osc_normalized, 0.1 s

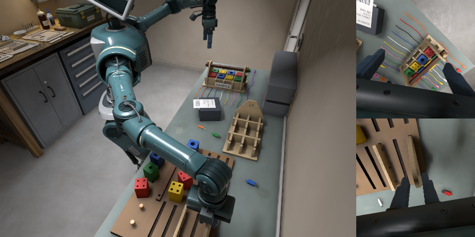R 317 -757 994, 0 0 -100, 90 -44 0, 24. L 468 110 1163, 0 0 -100, 0 100 0, 110. Base. Camera 232 -1022 1599, 4 76 -65, 100 -8 -3

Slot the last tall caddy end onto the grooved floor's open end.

[0.001, 0.000, -0.038, 0.000, 0.000, 0.000, 0.57, 0.000, 0.000, 0.000, 0.000, 0.000, 0.000, -1.00, 0.000, 0.000, 0.000]
